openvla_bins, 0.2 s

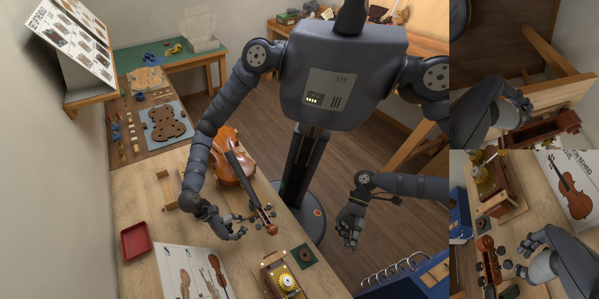R 64 266 745, 83 1 56, 5 100 -8, 18, tips 15 30 124, 24 63 125, 6 63 126, -10 40 66, -21 39 60. L 414 312 680, -47 66 -58, -6 -68 -73, 0, tips 15 -42 124, 23 -50 126, 6 -50 125, -10 -42 60, -22 -40 55. Base. Camera 1610, -6 -68 -73

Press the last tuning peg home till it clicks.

130 128 129 153 144 122 47 128 128 128 128 128 128 128 128 128 128 128 128 128 128 128 128 128 128 128 128 128 0 128 128 128 128 128 128 128 128 128 128 128 128 128 128 128 128 128 128
